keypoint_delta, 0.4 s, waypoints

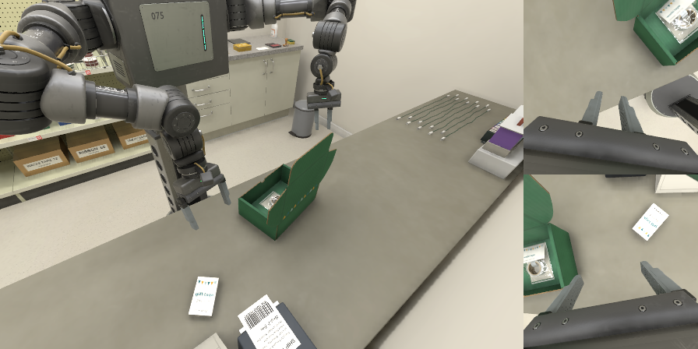R -113 498 403, 26 94 -22, -65 0 -76, 102. L 245 430 765, 17 98 -15, -98 18 9, 31. Camera 630, 3 66 75, 100 -4 0

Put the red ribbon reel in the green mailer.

R408499434500501499500501499 L500500500
